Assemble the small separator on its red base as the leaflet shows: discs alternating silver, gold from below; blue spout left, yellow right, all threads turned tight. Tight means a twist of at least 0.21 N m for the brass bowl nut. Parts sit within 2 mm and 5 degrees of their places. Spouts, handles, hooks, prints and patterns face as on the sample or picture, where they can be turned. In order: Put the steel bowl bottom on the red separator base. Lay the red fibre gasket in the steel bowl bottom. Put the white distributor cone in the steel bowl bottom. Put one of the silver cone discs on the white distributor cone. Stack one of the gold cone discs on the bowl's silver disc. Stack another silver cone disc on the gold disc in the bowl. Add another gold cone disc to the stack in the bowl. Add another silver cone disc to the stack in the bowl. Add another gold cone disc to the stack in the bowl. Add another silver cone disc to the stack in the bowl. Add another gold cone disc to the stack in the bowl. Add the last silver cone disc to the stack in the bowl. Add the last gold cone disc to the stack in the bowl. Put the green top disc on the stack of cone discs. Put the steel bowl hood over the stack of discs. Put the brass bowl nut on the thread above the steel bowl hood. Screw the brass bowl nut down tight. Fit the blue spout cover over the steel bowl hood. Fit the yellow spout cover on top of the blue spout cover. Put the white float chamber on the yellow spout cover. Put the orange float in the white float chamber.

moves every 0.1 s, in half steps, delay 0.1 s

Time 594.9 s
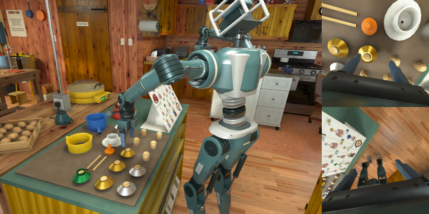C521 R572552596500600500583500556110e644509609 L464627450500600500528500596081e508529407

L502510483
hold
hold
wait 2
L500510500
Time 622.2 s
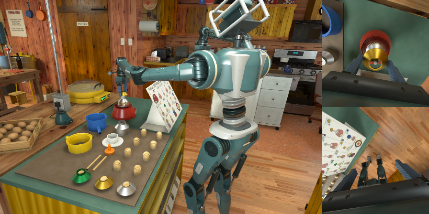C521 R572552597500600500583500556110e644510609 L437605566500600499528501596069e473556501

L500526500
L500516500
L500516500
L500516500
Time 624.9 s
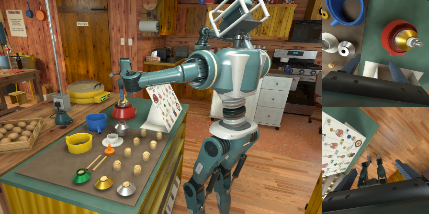C521 R572552597500600500583500556110e644510609 L447601535499600499528501596081e469555464

L534514392
L531514392
L530514390
L528514392
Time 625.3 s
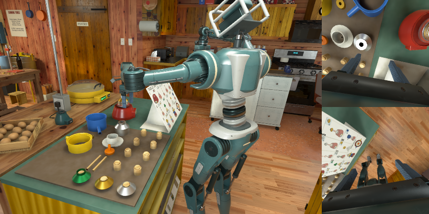C521 R572552597500600500583500556110e644510609 L454604512499600499528501596081e475546440

L526514392
L524514390e565422429
L523514389e570432435
L520512389
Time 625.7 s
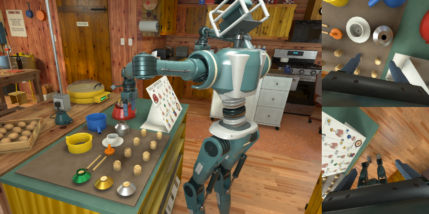C521 R572552597500600500583500556110e644510609 L460607490499600499528501596081e487529423

L517512389
L516514391
L514514392
L511514389
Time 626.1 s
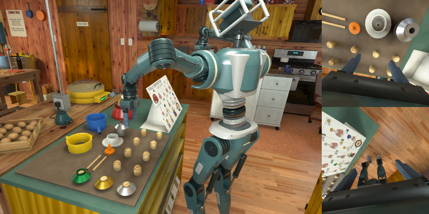C521 R572552597500600500583500556110e644510609 L465609467500600499528501596081e502517414

L510512388e563478474
L509512389e559488476
L507514388e555494477
L504514388
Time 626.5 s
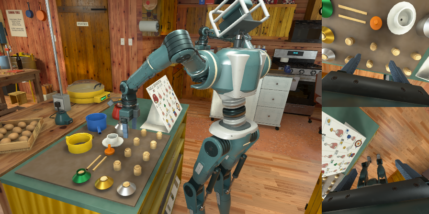C521 R572552597500600500583500556110e644510609 L467612444500600499528501596081e516511409

L506514390
L506514390
L506518390e535520481
L504524391e529530481
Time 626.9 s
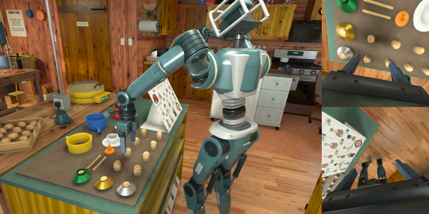C521 R572552597500600500583500556110e644510609 L469615420500600499528501596081e525512405

L507532394e521538481
L507544399
L508552411
L505550436
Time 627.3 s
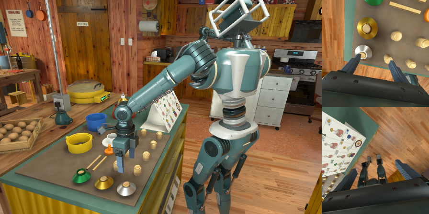C521 R572552597500600500583500556110e644509609 L471622398501600499528501596081e529520401

L505540460
L502524483
hold
hold
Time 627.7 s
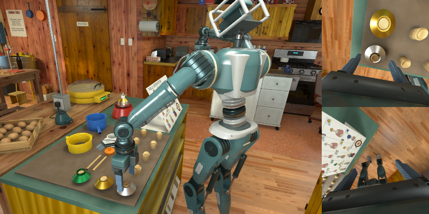C521 R572552596500600500583500556110e644510609 L472630388501600499528501596081e528527400

hold
hold
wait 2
L500510500
L500522500
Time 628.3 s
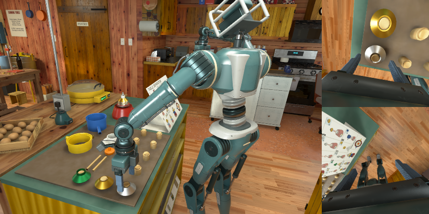C521 R572552597500600500583500556110e644510609 L472630388501600499528501596081e528526400

L500532500
L500534500
L499528501
L500520500
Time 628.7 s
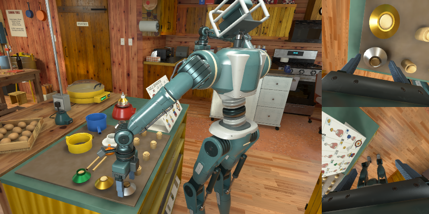C521 R571552596500600500583500556110e644510609 L472637388501600499528501596081e526530399

hold
L500504500
hold
hold
L500500500500500500460
